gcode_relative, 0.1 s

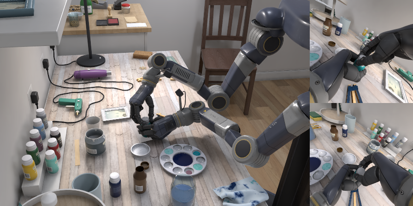R 561 -133 75, -15 30 -94, 90 45 0, 20, tips 23 29 124, 23 63 124, 5 64 123, -10 43 56, -22 42 51. L 576 -147 33, 77 -48 -41, -56 -82 -8, 1, tips 18 -37 122, 23 -54 123, 6 -51 123, -10 -44 55, -22 -42 50. Camera 693 847 768, -14 -84 -53, -99 16 2

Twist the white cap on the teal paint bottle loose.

T1 G91 G1 X0.0 Y0.0 Z0.0 A0.0 B-0.3 C4.3 S2.7
T2 G91 G1 X0.0 Y0.0 Z0.0 A0.0 B0.0 C0.0 S0.0
T2 M100 (thumb) 0.0 -0.8 -2.0
T2 M100 (middle) -0.2 1.0 -1.0
